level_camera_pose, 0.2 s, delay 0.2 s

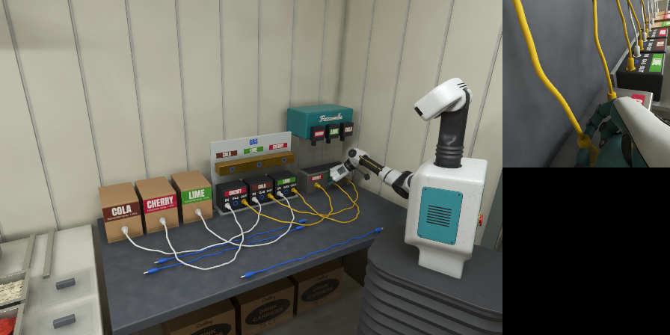R 450 709 1643, -18 74 65, -87 20 -46, 4, tips 19 33 107, 20 59 108, 6 45 63, -11 43 55, -22 42 51. Base. Camera 753, 0 35 94, 100 0 0
R612677661482574565413520454004t500500500i500500500m500500500r500500500l500500500 B500500500

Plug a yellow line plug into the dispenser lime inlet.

R612677663477565572413520454000t501516491i502485491m500500499r501500500l501499501
